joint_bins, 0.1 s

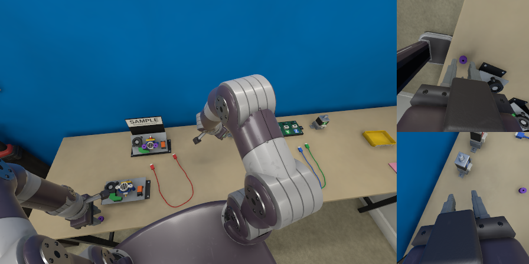R joints 1 -3 56 99 -75 31 137, 422 -302 151, 29 -50 -82, -92 -37 -10, 41. L joints 23 4 57 109 -2 10 68, 289 287 48, 0 1 -100, 100 -3 -1, 30. Torso joints 786. Base. Camera 12 -27 774, 57 -22 -79, -37 -93 0

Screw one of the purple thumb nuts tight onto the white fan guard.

138 135 123 124 128 129 114 111 128 128 128 128 128 128 128 80 128 128 128 128
